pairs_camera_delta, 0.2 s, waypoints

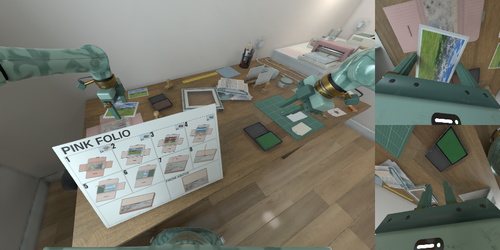R 368 -59 474, -26 36 90, -11 91 -40, 28. L -299 -75 564, 0 64 77, -5 -77 64, 96. Base. Head 0 50. Camera 514, 0 -64 -77

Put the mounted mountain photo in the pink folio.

R: position x=+50 y=+18 z=+15 rotation rx=-12.0 ry=+12.5 rz=+3.2 | L: position x=-44 y=+23 z=+26 rotation rx=+0.0 ry=-8.4 rz=-10.0 grip=-3 | base forward=+0 left=+0 turn_left=+0.0
